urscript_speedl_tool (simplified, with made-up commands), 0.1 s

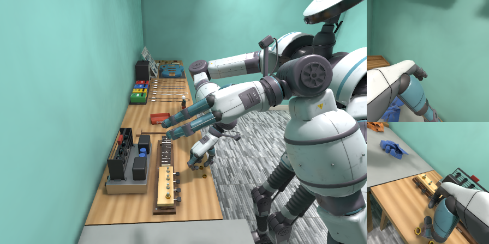R 98 662 746, 0 100 0, -91 0 -42, 14, tips 24 34 133, 26 83 135, 9 54 93. L 20 230 439, -70 56 44, 56 5 83, 119, tips 21 14 152, 30 -130 154, 6 -130 154. Base. Camera 738, 1 49 87, 100 -3 0

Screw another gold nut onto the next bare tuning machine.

right: speedl(in_tool([-0.029, -0.071, 0.153, 0.01, -0.01, -0.20]), a=5)
right: rq_move(224)
right: set_thumb([0.000, 0.000, 0.000])
right: set_index([0.000, 0.000, 0.000])
right: set_middle([0.000, 0.000, 0.000])
left: speedl(in_tool([0.000, 0.000, 0.000, 0.00, 0.00, 0.00]), a=5)
left: rq_move(0)
left: set_thumb([0.000, 0.000, 0.000])
left: set_index([0.000, 0.000, 0.000])
left: set_middle([0.000, 0.000, 0.000])
set_base([0.000, 0.000, 0.00])
